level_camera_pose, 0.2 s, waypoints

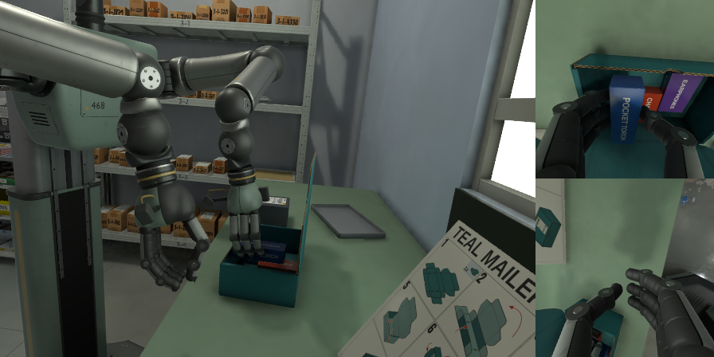R -116 279 481, 31 94 -15, -95 29 -12, 5, tips 0 -12 145, 23 11 146, 0 10 146, -23 10 147. L -9 321 699, 22 97 -4, 19 0 98, 34, tips 0 27 145, 23 -25 146, 0 -25 147, -23 -25 146. Base. Camera 1218, 2 23 97, 100 -7 0
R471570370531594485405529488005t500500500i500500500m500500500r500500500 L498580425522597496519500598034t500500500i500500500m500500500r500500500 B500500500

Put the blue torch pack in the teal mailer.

L498588425522597496519500598019t500487496i500506499m500507498r500507498
